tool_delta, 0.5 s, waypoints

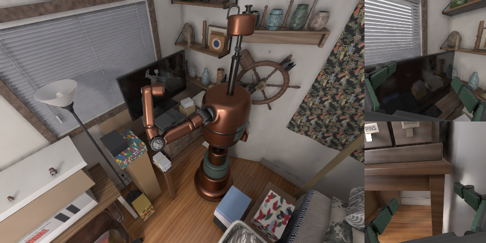R 440 1549 1372, -79 15 59, 57 -19 80, 138. L -214 565 1120, -12 5 99, 96 27 10, 138. Camera 2256, -4 70 71, 100 6 0

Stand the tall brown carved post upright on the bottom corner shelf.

R500501500500500500500 L558580600481507494500
